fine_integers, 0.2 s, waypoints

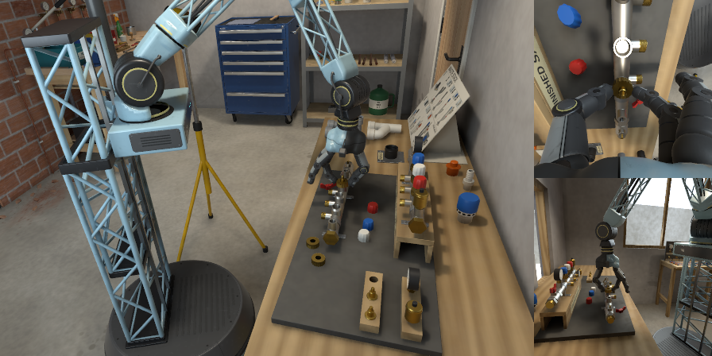R 630 -139 111, -4 3 -100, -89 45 5, 30, tips 0 -29 176, 30 94 176, 0 25 177, -30 94 176. Base. Camera 303 -1137 733, 8 86 -51, 99 -13 -7
62995,-13933,11091,16334,-26618,-680,3043,0,-2876,17551,3034,9392,17595,0,2497,17736,-3034,9449,17611,0,0,0

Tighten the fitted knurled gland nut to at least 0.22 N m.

62815,-14061,11196,16394,-26563,-668,3216,0,-2915,17541,3034,9396,17589,0,2578,17731,-3034,9440,17618,2,0,-1
